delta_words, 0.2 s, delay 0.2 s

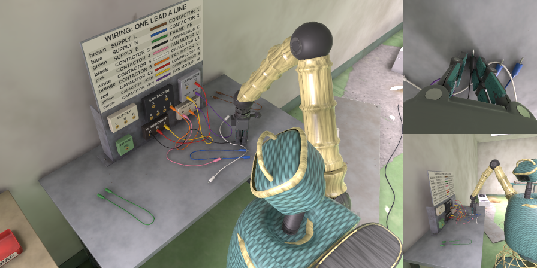R 178 1173 1112, 3 100 -1, -4 -1 -100, 24. Base. Camera 1193, 0 72 70, 100 0 0

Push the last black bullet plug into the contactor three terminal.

R left 4 down 1 near 2 ccw 2 open 1 B500500500
